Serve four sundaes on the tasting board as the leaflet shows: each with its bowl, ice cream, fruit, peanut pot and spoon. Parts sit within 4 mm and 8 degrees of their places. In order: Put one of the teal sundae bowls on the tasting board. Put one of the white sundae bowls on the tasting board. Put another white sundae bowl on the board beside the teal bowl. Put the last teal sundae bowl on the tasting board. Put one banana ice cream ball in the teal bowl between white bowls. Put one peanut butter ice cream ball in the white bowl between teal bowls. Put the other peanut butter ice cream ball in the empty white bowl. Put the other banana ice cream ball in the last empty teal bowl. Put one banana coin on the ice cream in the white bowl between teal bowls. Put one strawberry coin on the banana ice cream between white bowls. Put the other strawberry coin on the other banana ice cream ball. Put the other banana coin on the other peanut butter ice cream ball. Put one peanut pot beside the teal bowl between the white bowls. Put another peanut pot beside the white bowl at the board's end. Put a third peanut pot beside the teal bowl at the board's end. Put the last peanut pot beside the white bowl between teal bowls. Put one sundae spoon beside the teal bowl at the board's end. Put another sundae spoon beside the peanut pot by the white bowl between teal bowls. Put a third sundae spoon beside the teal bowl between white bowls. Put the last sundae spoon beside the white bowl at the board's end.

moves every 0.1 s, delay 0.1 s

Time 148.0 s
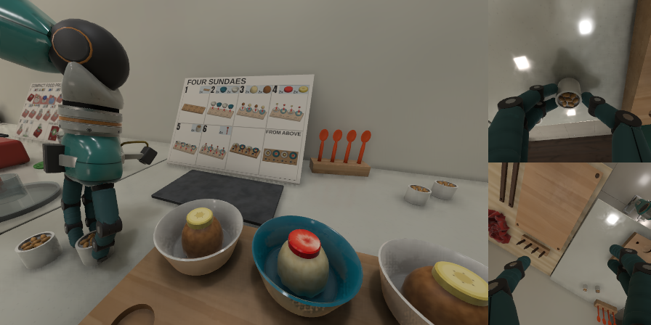C522 R635471226522597513404524483112t500435645i512564647m488563647e606431148 L451550299486597479582500443030t500524646i512476647m488477647e392465294 E519522

L500499500t500492498i500506499m500506499
L500494500m500506499
L500487501i500507499
L500481500m500507498e498487496
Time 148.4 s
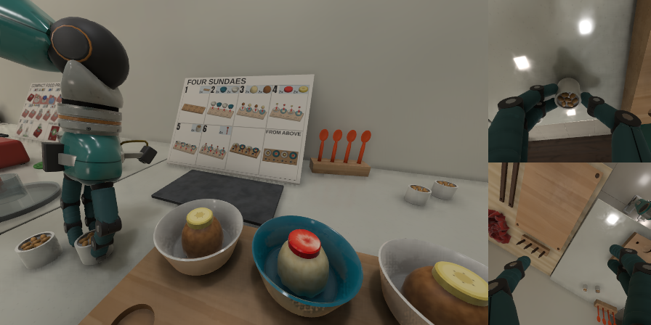C522 R635471226522597513404524483112t500435645i512564647m488563647e606431147 L451548299486597479582500443028t500522645i512476647m488477647e392464293 E519522

L500476499
L500481500t500492497
L500493500t500491497i500507498
hold
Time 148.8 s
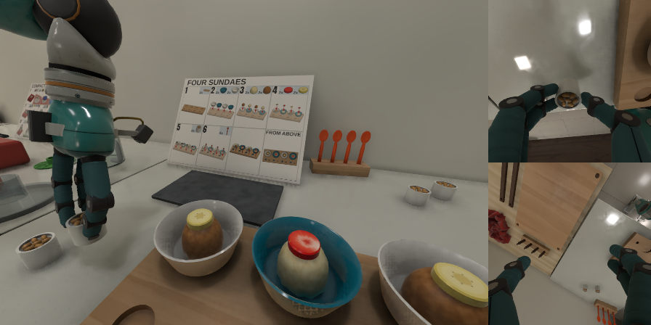C522 R635471226522597513404524483112t500435645i512564647m488563647e606431148 L451540299486597479582500443028t500523645i512476647m488478646e391460292 E519522

hold
L506480497500498500500
L513461492500497500500
L520456488500496500500
